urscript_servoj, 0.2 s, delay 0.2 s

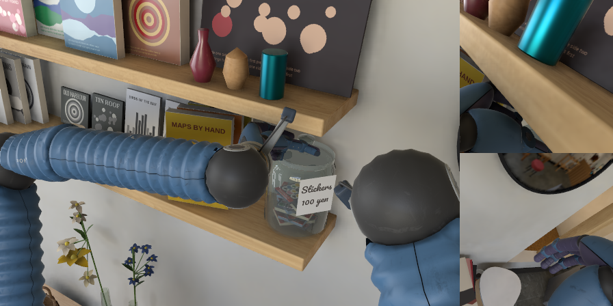R joints 158 15 -65 81 -91 116 -113, 631 55 125, 0 0 -100, 100 0 0, 116, tips 15 -27 139, 23 111 142, 6 111 142, -11 112 137. L joints 35 138 36 112 72 -103 160, 613 454 175, 89 34 -31, 35 -94 -4, 31, tips 16 -9 144, 16 -74 142, 6 -35 77, -9 -31 77. Torso joints 26. Camera 311 -242 551, 21 86 -47, 97 -22 4
servoj([2.7615, 0.2548, -1.1401, 1.4145, -1.5910, 2.0166, -1.9755]) # right
rq_move(0) # right
set_thumb([0.015, -0.027, 0.139]) # right
set_index([0.023, 0.111, 0.142]) # right
set_middle([0.006, 0.111, 0.142]) # right
set_ring([-0.011, 0.112, 0.137]) # right
servoj([0.6090, 2.4014, 0.6249, 1.9602, 1.2548, -1.7910, 2.7932]) # left
rq_move(187) # left
set_thumb([0.016, -0.009, 0.144]) # left
set_index([0.016, -0.074, 0.142]) # left
set_middle([0.006, -0.035, 0.077]) # left
set_ring([-0.009, -0.031, 0.077]) # left
set_torso([0.026])

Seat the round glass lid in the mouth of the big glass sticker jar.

servoj([0.7048, 2.3688, 0.6785, 2.0144, 1.3530, -1.8321, 2.7639]) # left
rq_move(188) # left
set_thumb([0.015, -0.008, 0.144]) # left
set_index([0.015, -0.074, 0.142]) # left
set_middle([0.006, -0.035, 0.079]) # left
set_ring([-0.009, -0.032, 0.071]) # left
